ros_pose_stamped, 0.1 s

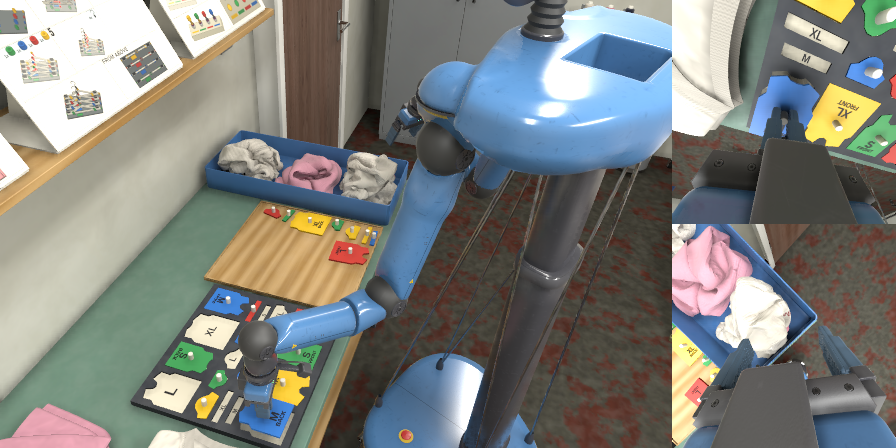R 517 -308 227, 41 -9 -91, -21 -98 0, 94. L 189 628 65, 0 0 -100, 54 -84 0, 11. Base. Camera -355 1058 1105, 51 -60 -62, -75 -66 2
right_pose: {position: {x: 0.5171, y: -0.3081, z: 0.2273}, orientation: {x: 0.971, y: -0.102, z: 0.215, w: 0.022}}
right_gripper: {position: 0.0940}
left_pose: {position: {x: 0.1889, y: 0.6283, z: 0.0655}, orientation: {x: -0.959, y: -0.284, z: -0.001, w: 0.001}}
left_gripper: {position: 0.0112}
base: {forward: 0.0000, left: 0.0000, turn_left: 0.000}

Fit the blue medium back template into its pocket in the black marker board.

right_pose: {position: {x: 0.5172, y: -0.3082, z: 0.2272}, orientation: {x: 0.971, y: -0.102, z: 0.215, w: 0.022}}
left_pose: {position: {x: 0.1885, y: 0.6284, z: 0.0577}, orientation: {x: -0.959, y: -0.284, z: -0.001, w: 0.001}}
left_gripper: {position: 0.0001}
